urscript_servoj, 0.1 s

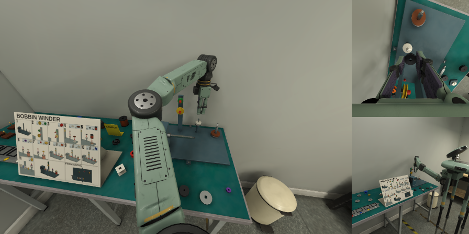R joints -31 112 88 66 70 101 37, 827 -46 197, -1 0 -100, -96 -27 1, 28. Torso joints 608. Base. Camera 243 12 554, 80 11 -58, 14 -99 0
servoj([-0.5424, 1.9590, 1.5312, 1.1534, 1.2205, 1.7651, 0.6497])
rq_move(196)
set_torso([0.608])
set_base([0.000, 0.000, 0.0000])

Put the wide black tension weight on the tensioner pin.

servoj([-0.5076, 1.9548, 1.5441, 1.0994, 1.2388, 1.7647, 0.6737])
rq_move(216)
set_base([0.000, 0.000, 0.0001])
